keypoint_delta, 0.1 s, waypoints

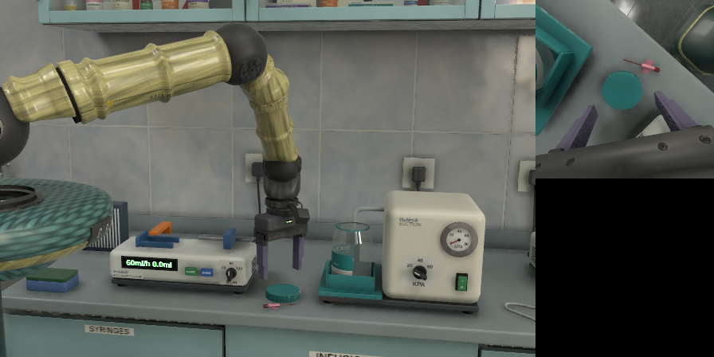R 28 409 1178, -1 100 0, -76 -1 -65, 86. Camera 472, 0 18 98, 100 0 0

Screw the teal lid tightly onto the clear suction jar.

R499519500501500500502502499
